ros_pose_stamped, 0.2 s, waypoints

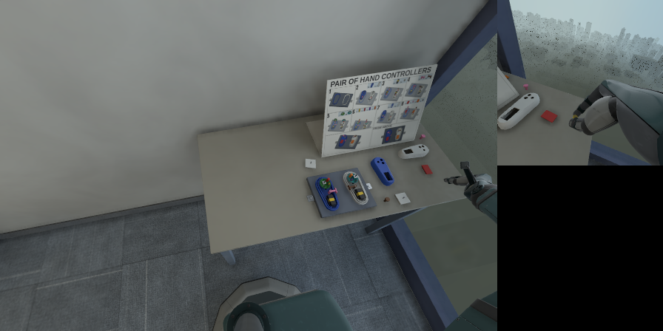R 705 405 93, 6 51 -86, 100 -6 3, 0, tips 15 35 124, 16 55 126, 6 44 68. Base. Head 77 60. Camera -45 237 764, 11 48 -87, 98 -22 0
pose: {position: {x: 0.7051, y: 0.4047, z: 0.0926}, orientation: {x: -0.700, y: -0.664, z: -0.203, w: 0.169}}
gripper: {position: 0.0000}
thumb: {thumb_x: 0.0152, thumb_y: 0.0348, thumb_z: 0.1244}
index: {index_x: 0.0163, index_y: 0.0549, index_z: 0.1260}
middle: {middle_x: 0.0063, middle_y: 0.0436, middle_z: 0.0685}
base: {forward: 0.0000, left: 0.0000, turn_left: 0.000}
head: {pan: 1.349, tilt: 1.051}

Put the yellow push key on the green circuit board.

pose: {position: {x: 0.6495, y: 0.4194, z: 0.1064}, orientation: {x: -0.682, y: -0.682, z: -0.198, w: 0.174}}
gripper: {position: 0.0003}
thumb: {thumb_x: 0.0152, thumb_y: 0.0389, thumb_z: 0.1235}
index: {index_x: 0.0170, index_y: 0.0505, index_z: 0.1247}
middle: {middle_x: 0.0063, middle_y: 0.0436, middle_z: 0.0684}
